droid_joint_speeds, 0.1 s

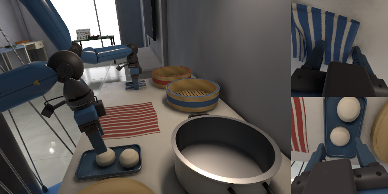R joints -18 -15 118 0 -96 0, 356 -125 84, 13 5 -99, 32 -95 0, 68. L joints 35 12 77 -3 -87 -26, 427 474 15, -1 7 -100, 16 -99 -7, 64. Torso joints 713. Base. Camera 513 -517 390, -3 91 -42, 100 -1 -9

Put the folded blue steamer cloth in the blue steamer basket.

[0.00, -0.01, 0.01, 0.00, 0.00, 0.00, 0.27, 0.02, 0.00, 0.00, -0.07, 0.05, -0.02, 0.62, -0.001, 0.000, 0.000, 0.00]
